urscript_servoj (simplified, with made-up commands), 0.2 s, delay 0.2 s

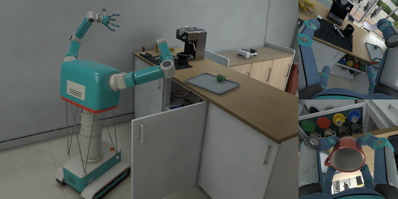R joints 100 79 -58 101 93 -97 35, 530 -333 964, 36 -4 -93, 92 19 35, 45, tips 0 -30 122, 28 0 123, 0 28 122, -29 0 122. L joints 108 66 -27 107 -104 81 28, 490 163 1246, 84 -48 -25, 10 -31 95, 120, tips 0 67 123, 66 0 123, 0 -66 123, -67 0 123. Torso joints 230. Base. Camera -1149 -1386 1618, 73 53 -43, 60 -80 3
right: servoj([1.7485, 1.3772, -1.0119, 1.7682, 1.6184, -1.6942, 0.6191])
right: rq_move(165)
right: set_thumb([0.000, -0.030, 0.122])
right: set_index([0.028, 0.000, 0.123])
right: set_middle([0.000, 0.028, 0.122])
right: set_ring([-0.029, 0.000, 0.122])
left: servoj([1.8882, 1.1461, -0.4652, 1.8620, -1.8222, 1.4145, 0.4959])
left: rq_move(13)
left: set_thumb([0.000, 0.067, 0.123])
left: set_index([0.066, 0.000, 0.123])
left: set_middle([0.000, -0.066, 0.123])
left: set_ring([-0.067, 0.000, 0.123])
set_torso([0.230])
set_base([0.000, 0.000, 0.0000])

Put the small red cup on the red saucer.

right: servoj([1.7181, 1.3100, -0.9811, 1.7313, 1.5873, -1.7310, 0.6631])
right: rq_move(194)
right: set_thumb([0.000, -0.018, 0.118])
right: set_index([0.009, -0.002, 0.116])
right: set_middle([0.000, 0.010, 0.115])
right: set_ring([-0.010, -0.002, 0.115])
left: set_index([0.067, 0.000, 0.123])
left: set_middle([0.000, -0.067, 0.123])
left: set_ring([-0.066, 0.000, 0.123])
set_base([0.002, 0.000, 0.0000])
